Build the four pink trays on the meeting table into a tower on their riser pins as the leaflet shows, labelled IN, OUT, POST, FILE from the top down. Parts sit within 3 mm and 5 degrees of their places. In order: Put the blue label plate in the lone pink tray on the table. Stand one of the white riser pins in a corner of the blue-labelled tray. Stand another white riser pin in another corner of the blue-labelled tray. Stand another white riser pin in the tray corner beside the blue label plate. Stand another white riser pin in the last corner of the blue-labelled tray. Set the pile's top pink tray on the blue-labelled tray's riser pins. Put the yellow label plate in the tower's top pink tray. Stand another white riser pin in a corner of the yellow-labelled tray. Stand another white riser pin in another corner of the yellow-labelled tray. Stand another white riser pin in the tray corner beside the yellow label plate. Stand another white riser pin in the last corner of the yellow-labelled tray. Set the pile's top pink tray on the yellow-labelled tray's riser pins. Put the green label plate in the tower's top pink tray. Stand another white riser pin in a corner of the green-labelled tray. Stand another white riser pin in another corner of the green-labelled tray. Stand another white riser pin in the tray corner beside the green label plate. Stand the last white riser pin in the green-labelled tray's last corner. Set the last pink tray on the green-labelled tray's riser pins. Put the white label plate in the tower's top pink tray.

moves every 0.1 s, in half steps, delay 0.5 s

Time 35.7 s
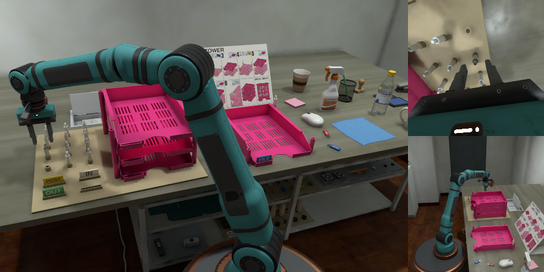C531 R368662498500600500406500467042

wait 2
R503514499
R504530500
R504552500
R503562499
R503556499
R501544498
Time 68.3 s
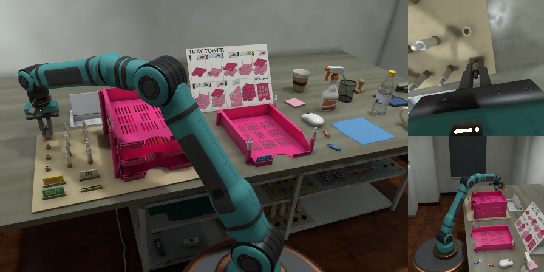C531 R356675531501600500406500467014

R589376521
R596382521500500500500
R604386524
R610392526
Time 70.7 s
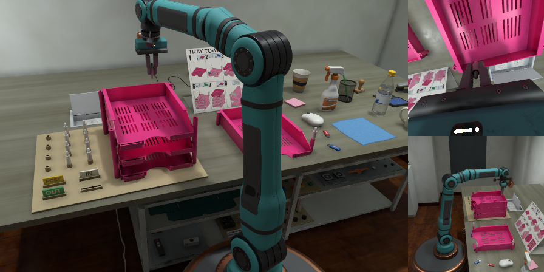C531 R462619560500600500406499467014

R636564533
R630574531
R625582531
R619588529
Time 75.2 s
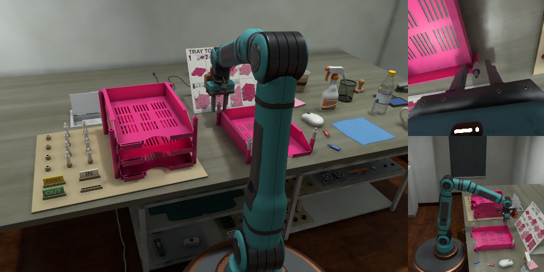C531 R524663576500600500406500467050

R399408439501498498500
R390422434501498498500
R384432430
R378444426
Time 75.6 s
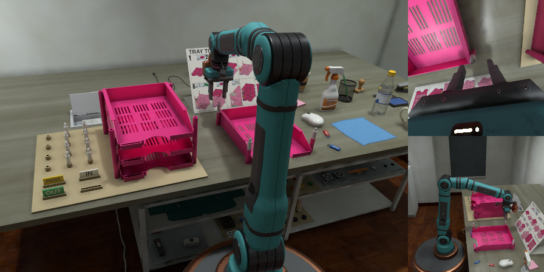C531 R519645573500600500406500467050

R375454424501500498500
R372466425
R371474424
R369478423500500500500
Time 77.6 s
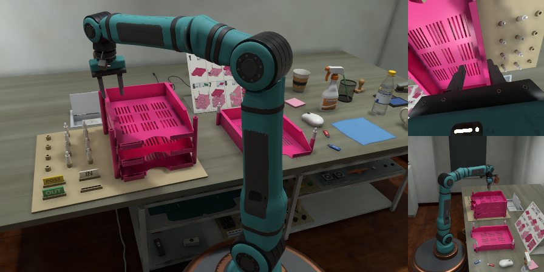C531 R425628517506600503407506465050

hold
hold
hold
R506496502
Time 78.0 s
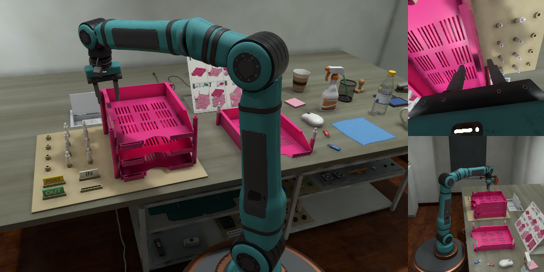C531 R424629516506600502407506465050

hold
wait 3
R503518499
R503538499
R502564501500498500500
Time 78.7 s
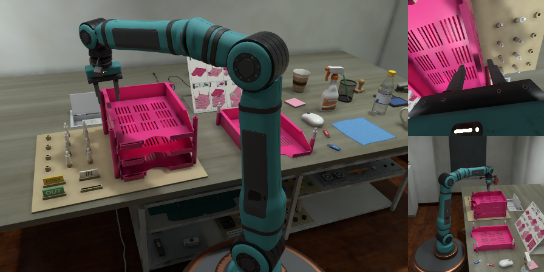C531 R424629516506600502407506465050

R502576501
R503570499
R504554498
R504530498
R503514499
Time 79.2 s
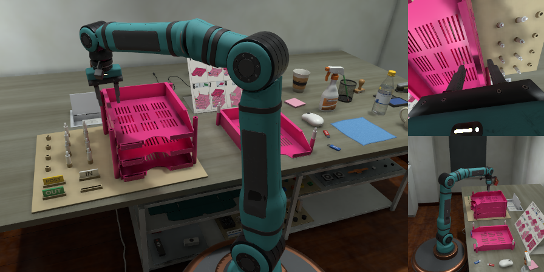C531 R424634516506600502407506465050

hold
R503500499500500500460
R503498499500500500460
R503496499500500500460
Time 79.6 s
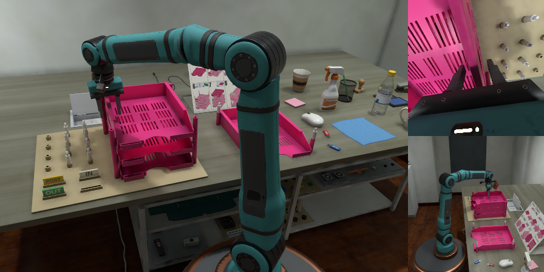C531 R424644516506600502407506464050

R503496499500500500473
hold
hold
hold
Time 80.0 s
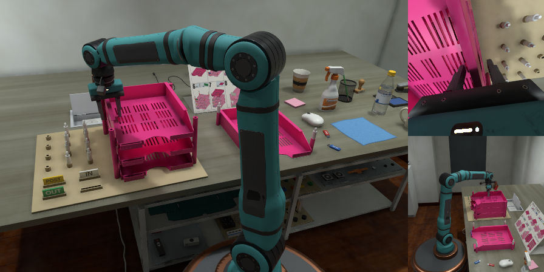C531 R424645517506600502407506464027

hold
R503480499
R507462500
R527442506
R556432512
R591438521
R616454527501502498500
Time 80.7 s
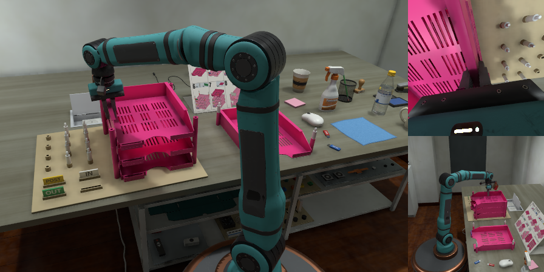C531 R424645517506600502407506464014

R631472532
R636484533
R639494532
R639500532
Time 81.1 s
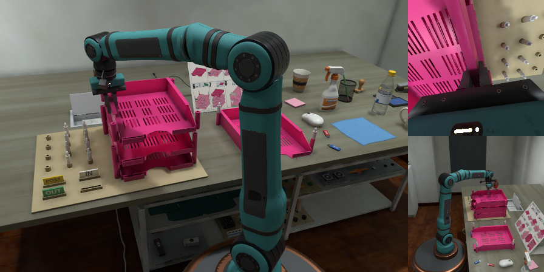C531 R429637518505600502407505464014

R640504533
R640506533
R640506533
R640508533
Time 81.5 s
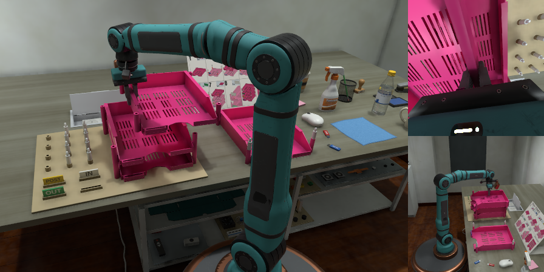C531 R448633523504600502407505465014

R639508532502502497500
R639508532
R639508532
R639510532500502496500
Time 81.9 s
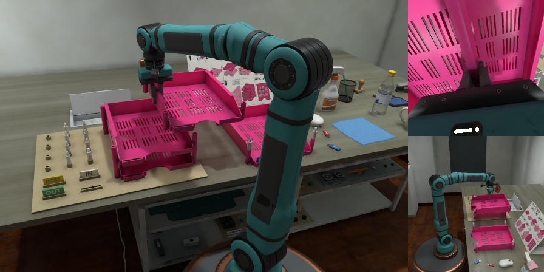C531 R470634529504600502407505465014

R639512532
R639514532
R638516534
R638520534
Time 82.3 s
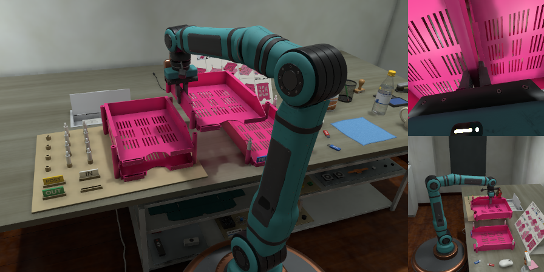C531 R495636535504600502406504465014

R631530532
R622538529
R591544521
R561546513
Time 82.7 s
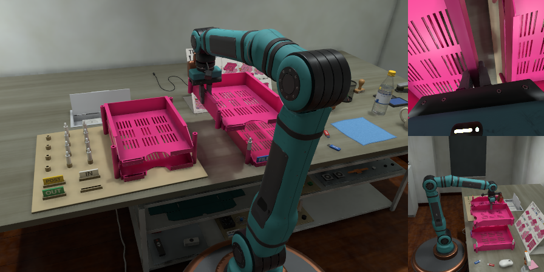C531 R514638540504600501406504465014

R530534505500502496500
hold
hold
hold
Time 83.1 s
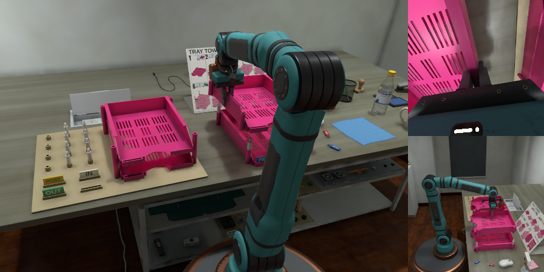C531 R534643545504600501406504466014

R501496498502500497500
hold
hold
hold
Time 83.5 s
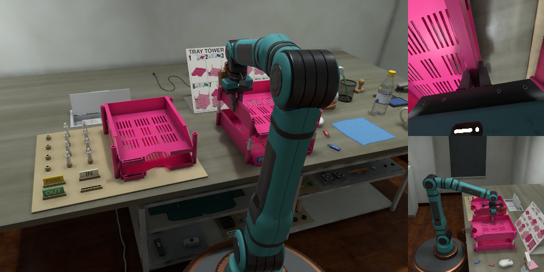C531 R539649546505600501406505466014

hold
hold
R498496499
hold
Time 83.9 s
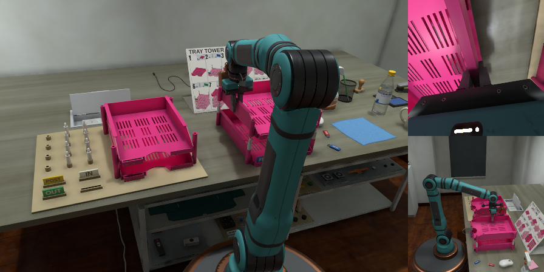C531 R539649546506600502406506466014

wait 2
R500500496
R500504496
R500510496
R501512498
R501514498
R501514498
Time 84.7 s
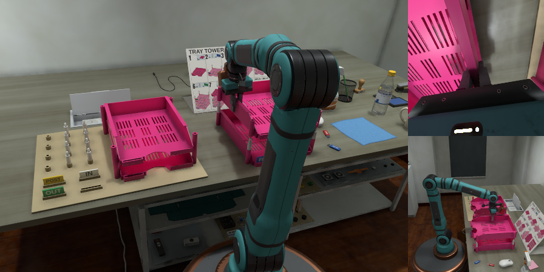C531 R539649546506600502406506466014

R501514498
R501512498
R501510498
R501506498
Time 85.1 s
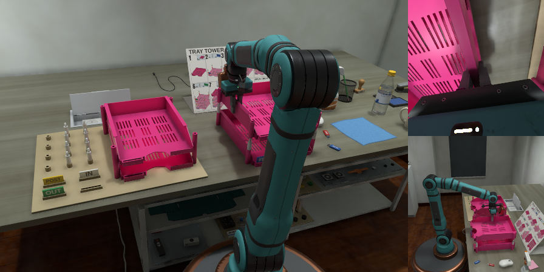C531 R539651546506600502406506466014

hold
hold
hold
hold
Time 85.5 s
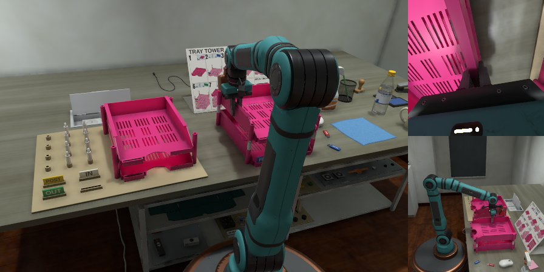C531 R539654546506600502406506466014

hold
R501498498500500500532
hold
hold
hold
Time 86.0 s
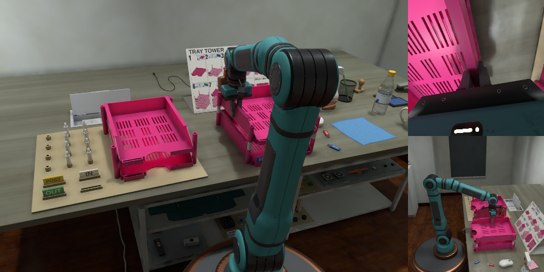C531 R539655546506600502406506466014

R499496497
R499478497
R499452497
R492418495500502500500
R480398487500506500486
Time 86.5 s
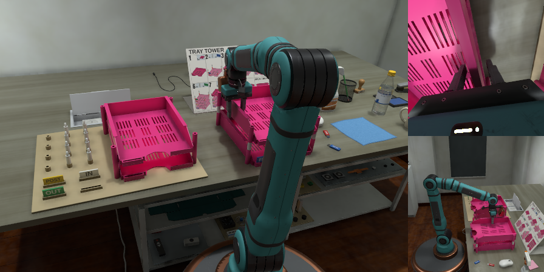C531 R539655546506600502406506466046

R447402471500516500500
R416424453500526500500
R388450437499532502500
R375470431501536503500
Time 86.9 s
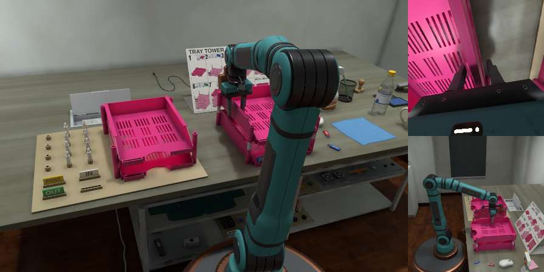C531 R539649546506600502406506467046

R371486427501536503500
R369496427499536502500
R370502425499536502500
R369504427498536503500
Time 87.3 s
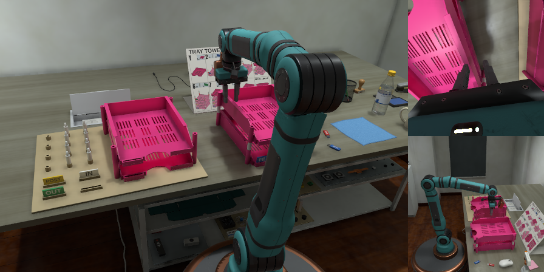C531 R528636540506600501403506477032

R369506427500538504500
R369508427500538504500
R369508427500536504500
R367510426501536503500
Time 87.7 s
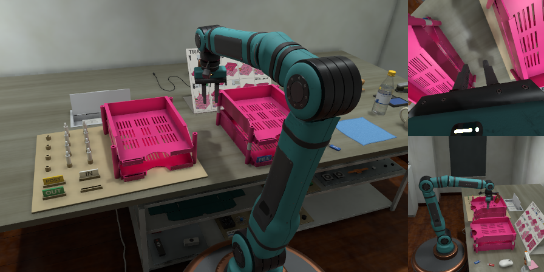C531 R508634529506600500400506497032

R367508426501536503500
R367510426501536503500
R369510427498538503500
R369510427498538503500
